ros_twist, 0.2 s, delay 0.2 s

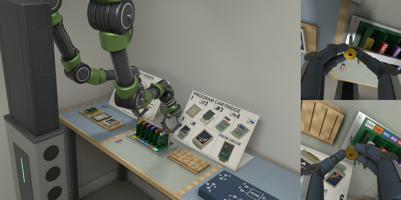R 570 -115 928, -2 2 -100, -53 85 2, 15, tips 0 -18 144, 12 15 146, -12 15 146. L 575 130 929, -1 2 -100, 17 -99 -2, 15, tips 0 17 144, 12 -14 145, -12 -15 146. Base. Camera -590 -1047 1754, 67 63 -41, 70 -71 5

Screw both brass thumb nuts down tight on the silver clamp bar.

right_twist: {linear: {x: -0.004, y: 0.003, z: -0.001}, angular: {x: -0.01, y: 0.02, z: -2.04}}
right_gripper: {position: 0.000}
right_thumb: {thumb_x: 0.000, thumb_y: 0.000, thumb_z: 0.000}
right_index: {index_x: 0.000, index_y: 0.000, index_z: 0.000}
right_middle: {middle_x: 0.000, middle_y: 0.000, middle_z: 0.000}
left_twist: {linear: {x: -0.004, y: 0.001, z: 0.000}, angular: {x: -0.02, y: -0.02, z: -2.04}}
left_gripper: {position: 0.000}
left_thumb: {thumb_x: 0.000, thumb_y: 0.000, thumb_z: 0.000}
left_index: {index_x: 0.000, index_y: 0.000, index_z: 0.000}
left_middle: {middle_x: 0.000, middle_y: 0.000, middle_z: 0.000}
cmd_vel: {linear: {x: 0.000, y: 0.000}, angular: {z: 0.00}}
